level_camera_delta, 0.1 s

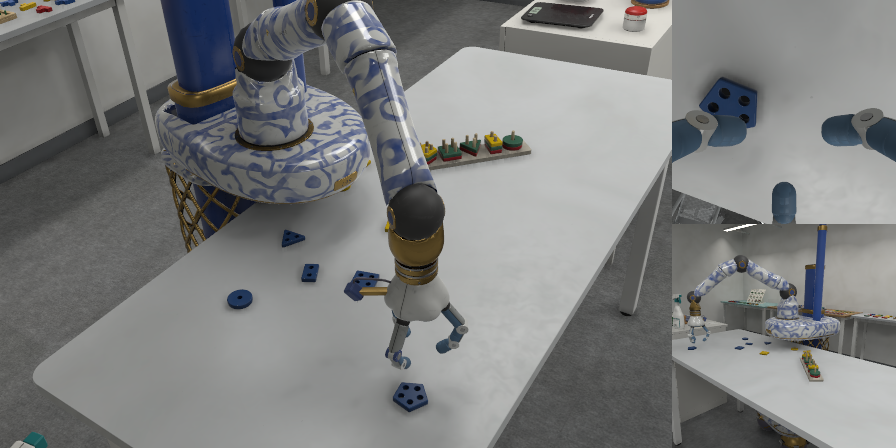R 65 776 770, 0 100 1, 57 0 82, 56, tips 0 -36 137, 31 18 137, -31 18 137. Base. Camera 833, -4 57 82, 100 7 0

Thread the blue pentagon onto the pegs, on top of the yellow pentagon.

R488516466500499499499t500500500i500500500m500500500 B500500500
